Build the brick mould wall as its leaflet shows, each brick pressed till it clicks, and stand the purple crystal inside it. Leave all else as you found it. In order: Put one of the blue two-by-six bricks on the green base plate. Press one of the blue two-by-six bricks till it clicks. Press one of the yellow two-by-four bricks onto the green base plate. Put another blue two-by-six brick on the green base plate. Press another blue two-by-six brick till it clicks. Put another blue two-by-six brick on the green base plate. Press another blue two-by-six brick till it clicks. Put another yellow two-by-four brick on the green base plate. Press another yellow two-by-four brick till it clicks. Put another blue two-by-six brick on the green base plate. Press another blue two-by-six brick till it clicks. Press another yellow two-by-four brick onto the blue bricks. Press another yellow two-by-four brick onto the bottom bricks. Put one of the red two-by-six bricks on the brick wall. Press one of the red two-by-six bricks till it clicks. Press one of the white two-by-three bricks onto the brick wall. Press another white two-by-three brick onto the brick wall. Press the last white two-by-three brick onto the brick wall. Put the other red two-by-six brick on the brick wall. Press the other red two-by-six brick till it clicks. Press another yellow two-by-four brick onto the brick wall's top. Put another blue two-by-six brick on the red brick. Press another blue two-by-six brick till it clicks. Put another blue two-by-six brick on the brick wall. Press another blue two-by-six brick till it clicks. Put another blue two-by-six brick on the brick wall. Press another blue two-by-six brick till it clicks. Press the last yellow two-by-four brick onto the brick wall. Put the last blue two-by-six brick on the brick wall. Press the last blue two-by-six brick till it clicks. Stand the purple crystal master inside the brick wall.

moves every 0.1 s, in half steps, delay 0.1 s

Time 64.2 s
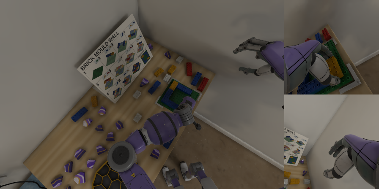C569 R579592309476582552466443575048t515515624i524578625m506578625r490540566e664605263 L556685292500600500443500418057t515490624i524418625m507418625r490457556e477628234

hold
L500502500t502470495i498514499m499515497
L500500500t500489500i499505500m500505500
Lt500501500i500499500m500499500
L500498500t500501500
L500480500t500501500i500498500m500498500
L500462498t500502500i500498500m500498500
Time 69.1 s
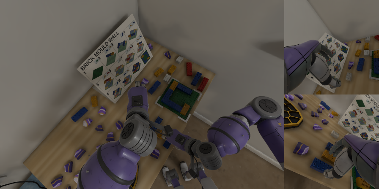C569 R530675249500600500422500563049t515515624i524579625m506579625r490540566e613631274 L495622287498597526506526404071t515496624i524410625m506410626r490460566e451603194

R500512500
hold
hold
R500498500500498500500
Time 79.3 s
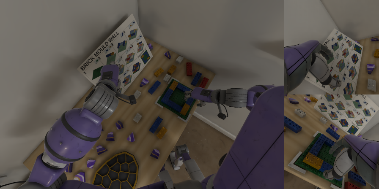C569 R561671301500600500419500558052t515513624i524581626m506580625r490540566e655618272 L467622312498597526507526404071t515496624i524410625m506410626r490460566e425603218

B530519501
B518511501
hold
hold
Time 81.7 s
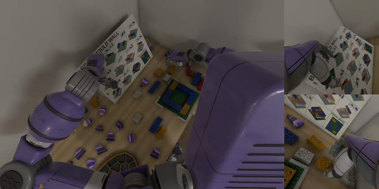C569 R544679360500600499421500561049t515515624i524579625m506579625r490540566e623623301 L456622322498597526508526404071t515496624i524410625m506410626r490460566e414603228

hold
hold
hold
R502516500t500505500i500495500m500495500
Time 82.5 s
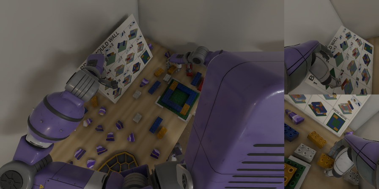C569 R545685360500600500422500562039t515520624i524573625m506574625r490540566e622625301 L456622322498597526508526404071t515496624i524410625m506410626r490460566e413603228

Rt500503500i500495500m500496500
Rt500503500i500495500m500496500
Rt500504500i500495500m500496500
Ri500495500m500496500
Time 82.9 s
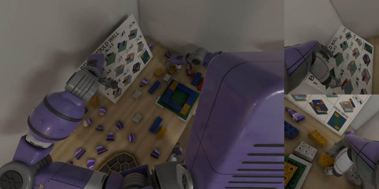C569 R545687360500600500422500562030t515523624i524567626m506568625r490540566e622627301 L456622322498597526508526404071t515496624i524410625m506410626r490460566e413603228

Rt500501500i500499500m500499500
Rt501514497i499493498m500494498r500500498
Rt502528491i498487495m499488495r500500497
R500496502t504536486i497482494m499484493r500500497
R500472502i497483494r500500497
R498448496500504500500t504535486i497481493m499483492r500500497e506474501
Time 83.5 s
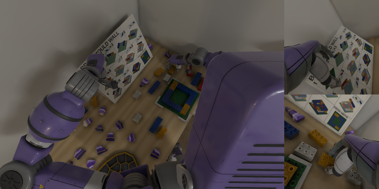C569 R545686360500600500422500562026t515525624i524565625m506566625r490540563e622626301 L456622322498597526508526404071t515496624i524410625m506410626r490460566e413603228

R492438469500522500500r500500497e516466496
R487442441500544498500i498480493m500483493r500501497
R483456421500560498500
R480474416498568500500r500501497
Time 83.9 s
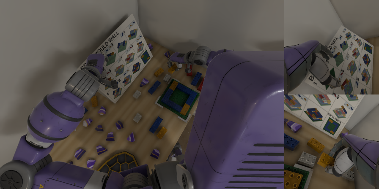C569 R543675354500600500433500574025t515526624i523566625m505566625r490541560e625621300 L456622322498597526508526404071t515496624i524410625m506410626r490460566e414603228

R478486414500570502500
R478492414500572500500
R480496416498570498500r500501499e433514534
R480500412498570498500e416516538
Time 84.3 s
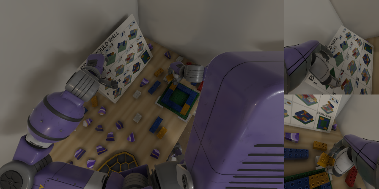C569 R539671336499600500477500597025t515526624i524565625m507566625r490542557e621622302 L456622322498597526508526404071t515496624i524410625m506410626r490460566e414603228

R478506412498570498500e400512538
R478510414498568498500e391494535
R478516412498568498500e383454534
R483522421498562498500e390436525
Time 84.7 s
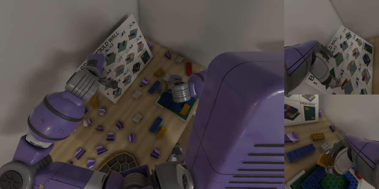C569 R534671315498600500533501594025t515526624i524565625m507566625r490543556e596621312 L456622322498597526508526404071t515496624i524410625m506410626r490460566e414603228

R489530441500548496500e411454514
R494532464498528496500e444482504
R496524484498514498500e472496501
hold
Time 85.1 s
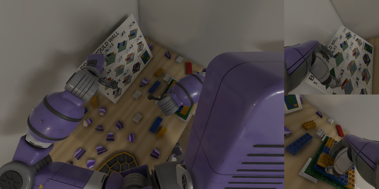C569 R532677305499600500559500581025t515526624i524565625m507566625r490543556e584615313 L456622322498597526508526404071t515496624i524410625m506410626r490460566e413603228

R500502498
hold
hold
R498502500
R498504498500500498500e492490501
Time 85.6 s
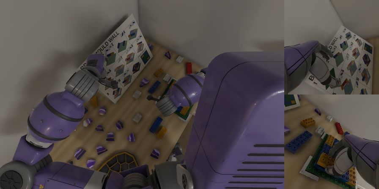C569 R532678304499600500560500580025t515526624i524565625m507566625r490543556e583615313 L456622322498597526508526404071t515496624i524410625m506410626r490460566e414603228

R498504498e490482501
R498504500e492480501
R500506500e494484501
R502506500e496484500
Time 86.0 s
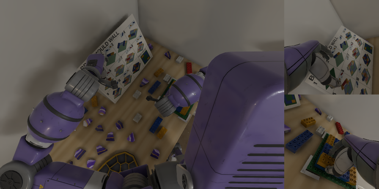C569 R531679304500600500560500580025t515526624i524565625m507566625r490543556e580611313 L456622322498597526508526404071t515496624i524410625m506410626r490460566e414603228

R502508498498500500500e494486499
R500514498e492490499
R502522498498500498500e490496499
R502528498e488500499
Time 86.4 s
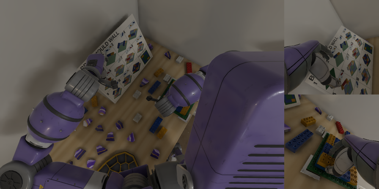C569 R531680304500600500560500580025t515526624i524566625m507566625r490543556e580609313 L456622322498597526508526404071t515496624i524410625m506410626r490460566e414603228

R502526498
R502522496
R502512498e498500500
R500504498498500500500e494488499
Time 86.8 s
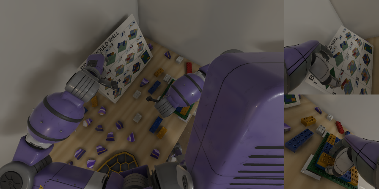C569 R532681304500600501561499580025t515525624i524565625m507566624r490543556e578607313 L456622321498597526508526404071t515496624i524410625m506410626r490460566e414603228

R500502498
hold
hold
R500502500t503527491i498486496m499487495
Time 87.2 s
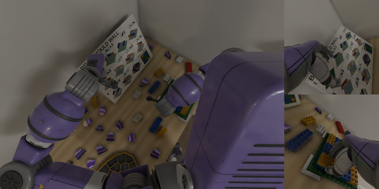C569 R532680304500600500561500580026t515525624i524566625m507566625r490543556e578605313 L456622322498597526508526404071t515496624i524410625m506410626r490460566e413603228

R500500500t501510498i499495499m500495499
Rt500499500i500501500m500501500
R500496500t500499500i500501500m500501500
R498474502500498500500t500499500i500502500m500502500e504472498
R497448512500490500500t500499500i500502500m500502500e505436491
R493448541500468500500t500495500i500506500m500505500r500499501e531434490
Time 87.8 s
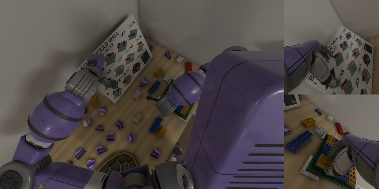C569 R531676305500600500559500580030t515523624i524568626m507569625r490543556e578603313 L456622322498597526508526404071t515496624i524410625m506410626r490460566e414603228

R488462572500444500500t500491500i500510500m500510500r500499505e561452491
R486476590500432500500i500509500r500498506e580480493
R485490594500426500500t500496500r500498506
R485498594500426502500r500499505
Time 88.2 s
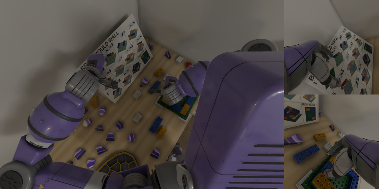C569 R529669320501600499523501597048t515515624i524578626m507578625r490541561e588593311 L456622322498597526508526404071t515496624i524410625m506410626r490460566e413603228

R485504592500428502500
R485510592500428502500e549510490
R485516592502428502500r500500501
R486524588502432502500
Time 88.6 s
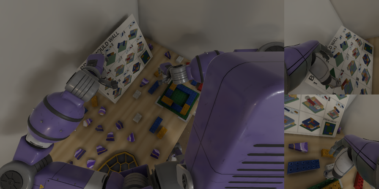C569 R525670339501600499470501595050t515514624i524579626m507579625r490540565e602594309 L456622322498597526508526404071t515496624i524410625m506410626r490460566e414603228

R489534580500438502500
R491540561500454502500
R494540537502474504500
R498528514502488502500
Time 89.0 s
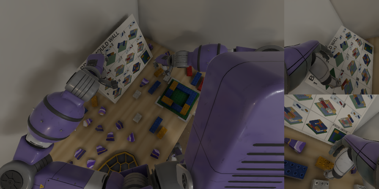C569 R523677354501600500436501577050t515514624i524579626m507579625r490540566e603599310 L456622322498597526508526404071t515496624i524410625m506410626r490460566e414603228

R500512504
Re496496500
hold
hold
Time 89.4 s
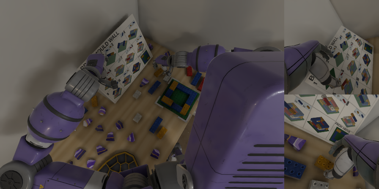C569 R523680355500600500433500574050t515514624i524579626m507579625r490540566e602601310 L456622322498597526508526404071t515496624i524410625m506410626r490460566e414603228

hold
hold
R500516500t500505500i499494500m500495500
R498530500498500500500
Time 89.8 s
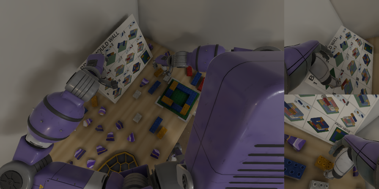C569 R523680355500600501433500575049t515514624i524579626m507579625r490540566e602601310 L456622322498597526508526404071t515496624i524410625m506410626r490460566e414603228

R498534500t500505500i500494500m500495500
R500526500t500504500i500494500m500495500
R502516500t500504500i500494500m500495500
Rt500504500i500494500m500495500
